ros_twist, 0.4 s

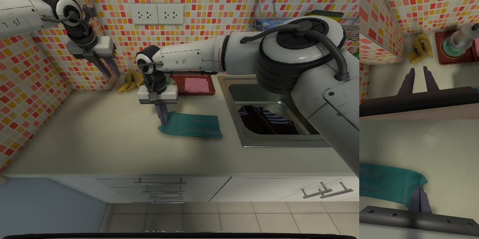R 502 63 14, 0 -6 -100, 7 100 -6, 2. L 663 287 140, 43 2 -90, 5 -100 0, 30. Base. Head 0 49. Camera 148 0 428, 66 0 -75, 0 -100 0

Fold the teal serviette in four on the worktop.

right_twist: {linear: {x: 0.000, y: -0.004, z: 0.028}, angular: {x: 0.02, y: 0.01, z: 0.00}}
right_gripper: {position: 0.004}
left_twist: {linear: {x: 0.000, y: 0.000, z: 0.000}, angular: {x: 0.00, y: 0.00, z: 0.00}}
left_gripper: {position: 0.030}
cmd_vel: {linear: {x: 0.000, y: 0.000}, angular: {z: 0.000}}
head: {pan: 0.00, tilt: 0.00}
